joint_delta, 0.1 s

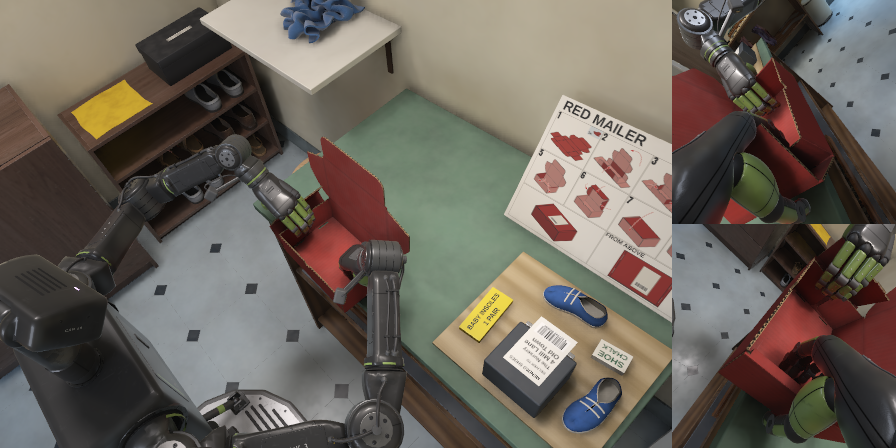R joints 78 33 -66 82 97 -79 -46, 528 -99 21, 8 -7 -99, 1 100 -7, 53, tips 15 14 124, 22 82 125, 4 81 125, -13 81 121, -27 83 110. L joints 73 41 -55 92 100 -77 -46, 507 122 61, 16 -9 -98, 0 100 -9, 61, tips 16 -2 123, 21 -77 124, 4 -79 124, -13 -82 122, -27 -87 109. Torso joints 239. Base. Camera 222 -609 1025, 29 54 -79, 74 -65 -17

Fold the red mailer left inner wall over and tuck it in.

R495497488500486500501503t500500500i501505501m500500500r500500500l500500500 L493504513495516506494509t500500500i500489501m500491501r500492500l500497499 B500500500
